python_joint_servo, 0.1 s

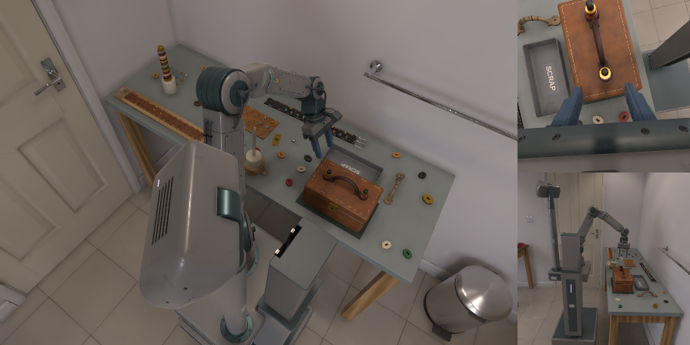R joints 42 27 -52 110 -9 56 -80, 10 -439 241, -47 5 -88, 11 99 0, 55. Torso joints 527. Base. Camera -203 275 1118, 31 -47 -82, -81 -59 3
arm.servo_j([0.727, 0.464, -0.914, 1.918, -0.150, 0.979, -1.403])
arm.gripper.move(0.055)
torso.move(0.527)
base.move(0.000, 0.000, 0.000)

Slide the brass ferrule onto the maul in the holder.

arm.servo_j([0.882, 0.534, -0.872, 1.863, -0.145, 0.890, -1.534])
